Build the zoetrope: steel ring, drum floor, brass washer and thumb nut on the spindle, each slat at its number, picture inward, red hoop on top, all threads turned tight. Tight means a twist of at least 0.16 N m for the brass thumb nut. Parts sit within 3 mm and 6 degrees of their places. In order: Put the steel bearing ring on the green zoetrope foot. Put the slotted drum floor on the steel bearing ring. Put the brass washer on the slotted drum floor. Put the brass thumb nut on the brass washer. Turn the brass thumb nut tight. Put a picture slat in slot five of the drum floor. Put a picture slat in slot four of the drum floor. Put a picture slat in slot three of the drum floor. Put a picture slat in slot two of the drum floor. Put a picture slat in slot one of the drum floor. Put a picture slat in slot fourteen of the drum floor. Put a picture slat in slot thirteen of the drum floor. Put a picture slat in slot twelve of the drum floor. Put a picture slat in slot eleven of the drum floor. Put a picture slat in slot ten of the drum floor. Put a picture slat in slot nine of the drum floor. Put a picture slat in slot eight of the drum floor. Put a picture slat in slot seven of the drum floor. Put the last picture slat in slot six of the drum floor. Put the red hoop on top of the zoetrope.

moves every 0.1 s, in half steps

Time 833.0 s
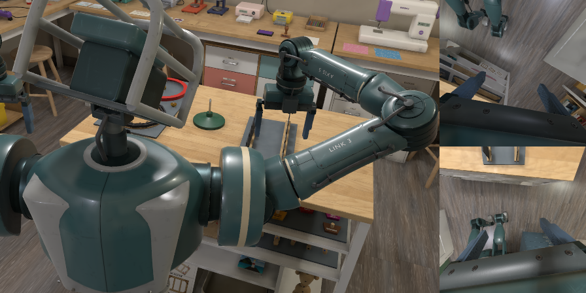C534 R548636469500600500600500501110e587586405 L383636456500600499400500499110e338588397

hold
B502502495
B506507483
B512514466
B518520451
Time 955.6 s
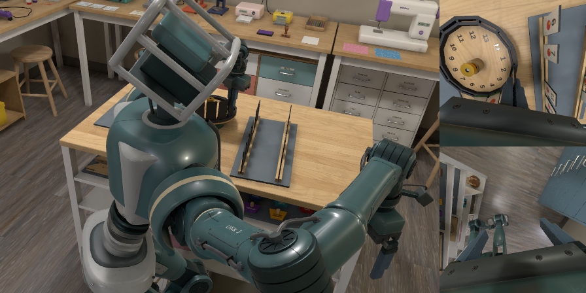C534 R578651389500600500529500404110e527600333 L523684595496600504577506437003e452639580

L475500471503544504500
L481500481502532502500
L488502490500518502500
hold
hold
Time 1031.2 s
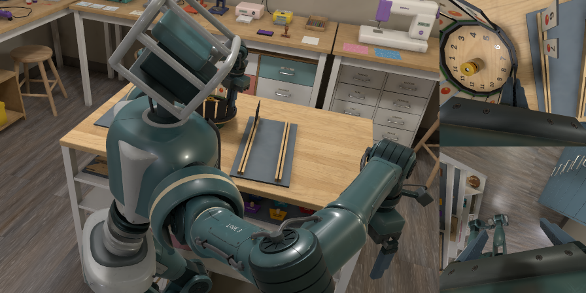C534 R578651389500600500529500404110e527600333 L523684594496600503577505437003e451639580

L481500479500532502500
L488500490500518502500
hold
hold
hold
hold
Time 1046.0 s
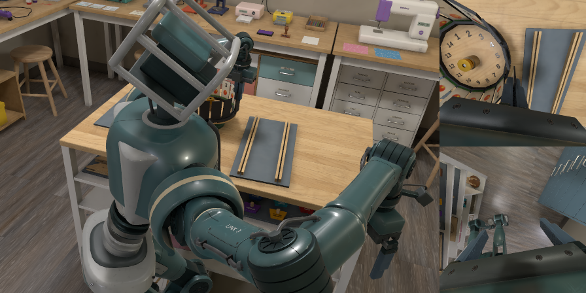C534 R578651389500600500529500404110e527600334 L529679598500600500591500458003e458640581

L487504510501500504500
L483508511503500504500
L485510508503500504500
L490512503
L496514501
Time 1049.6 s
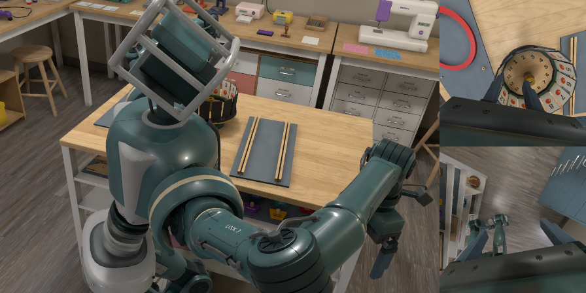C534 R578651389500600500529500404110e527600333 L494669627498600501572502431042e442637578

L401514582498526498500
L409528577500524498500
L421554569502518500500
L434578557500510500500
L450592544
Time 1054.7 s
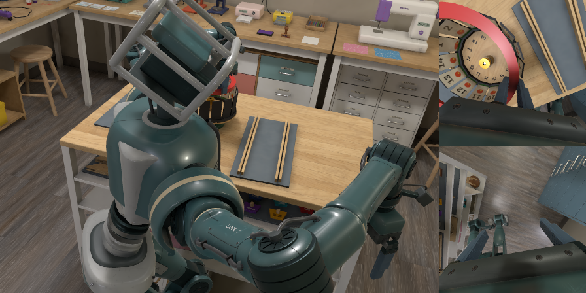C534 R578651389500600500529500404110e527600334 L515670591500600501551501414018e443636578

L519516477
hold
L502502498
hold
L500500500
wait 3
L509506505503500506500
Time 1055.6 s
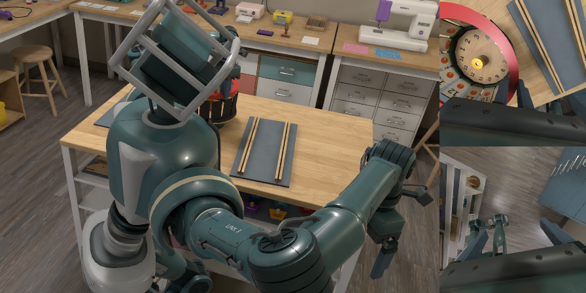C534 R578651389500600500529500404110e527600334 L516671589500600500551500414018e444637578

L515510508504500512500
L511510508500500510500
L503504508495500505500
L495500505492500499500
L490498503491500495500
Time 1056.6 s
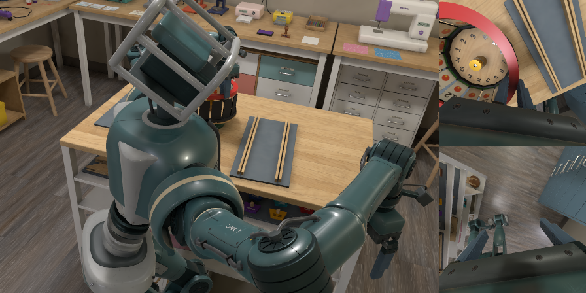C534 R578651389500600500529500404110e527600334 L516672590503600494550493414018e443636578

L503500493507500493500
L505504495509500495500
L508508499512498498500
L508508501512498502500
L508508501511500506500
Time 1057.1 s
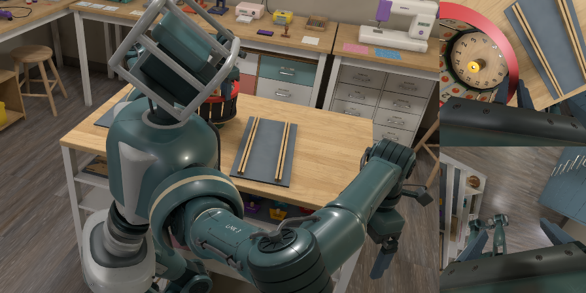C534 R578651389500600500529500404110e527600334 L518674589507600503551500414018e441636577

L505508503507500509500
L503508506503500510500
L503506508502500510500
L501504506498500512500
L497500507496500511500
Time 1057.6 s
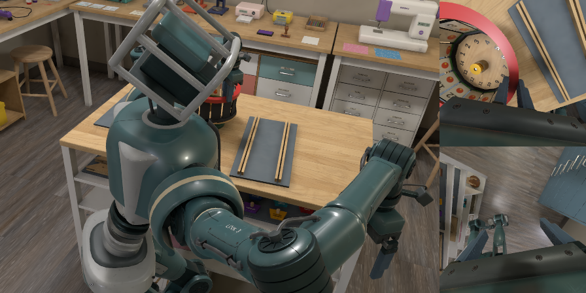C534 R578651389500600500529500404110e527600334 L519676590499600507551507414018e447638579

L497498505493500507500
L496496501492500503500
L496496499492500501500
L495498497496500499500
L497500496497500494500
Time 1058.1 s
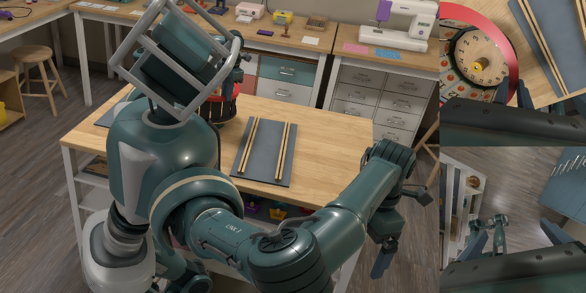C534 R578651389500600500529500404110e527600334 L518675590494600500550503414018e448638580

L499504496501500492500
L500506498503500491500
L500506500
L498506500
L500504500
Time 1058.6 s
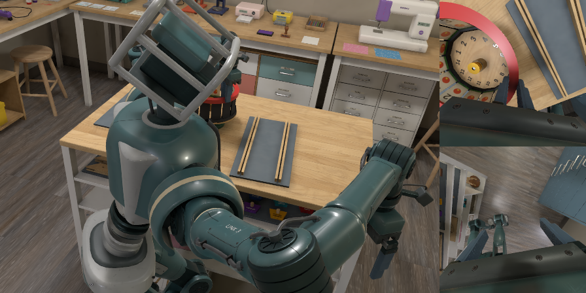C534 R578651389500600500529500404110e527600334 L517677590500600500550500414018e445637578

L500502500
hold
hold
hold
hold
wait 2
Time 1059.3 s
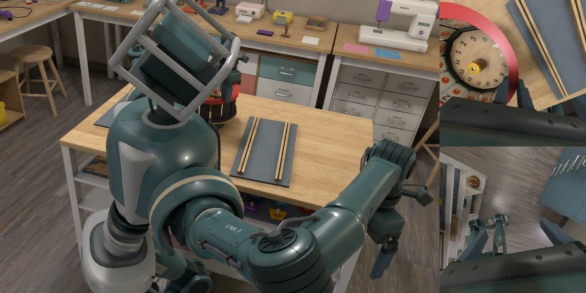C534 R578651389500600500529500404110e527600334 L517677590500600501550501414018e444637578

L498502500500500498511
hold
L500502500
hold
L500496500
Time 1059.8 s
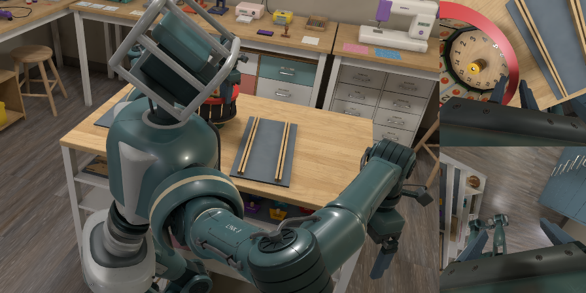C534 R578651389500600500529500404110e527600334 L517677590501600500550500414029e444637578

L500490500
L500476500
L500458498
L505442493
L512430484
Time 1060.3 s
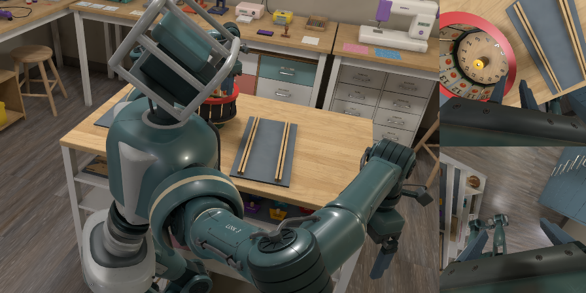C534 R578651389500600500529500404110e527600334 L518666589501600500550500414029e446637579

L513440480
L511466482e527500504
L508484489e516496502
Re498498500 L505488491e506484501
Re496500501 L507490491e504480499
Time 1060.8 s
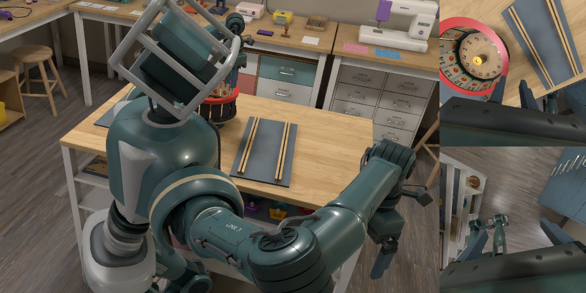C534 R578652389500600500529500404110e527600333 L520659585501600501550500414029e453637580

L506484489e506480497
L506482489e508478497
L506482489e506478497
L506484489
L506488489
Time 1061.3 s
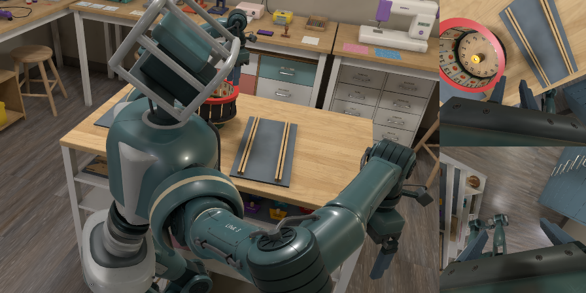C534 R578651389500600500529500404110e527600334 L522655583501600501551500414029e454633580

L508486487
L512482484
L510486486
hold
hold
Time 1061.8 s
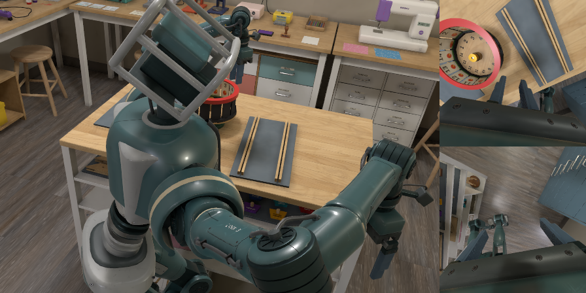C534 R578651389500600500529500404110e527600334 L524652579501600501550500414029e456631580

hold
L500500500
hold
hold
hold
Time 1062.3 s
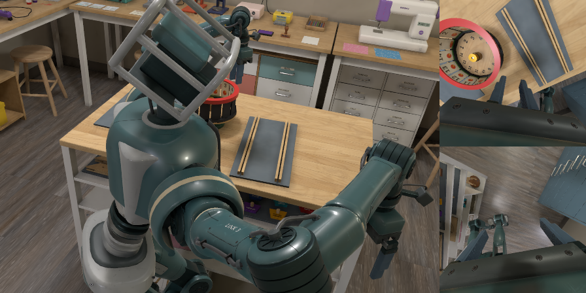C534 R578651389500600500529500404110e527600334 L524652579501600501550500414029e456631581

hold
hold
hold
hold
hold
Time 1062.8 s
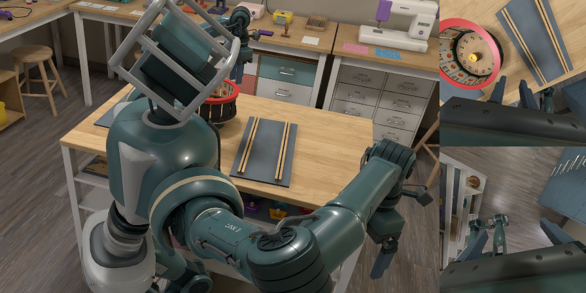C534 R578651389500600500529500404110e527600334 L524652579501600501550500414029e456631581

done
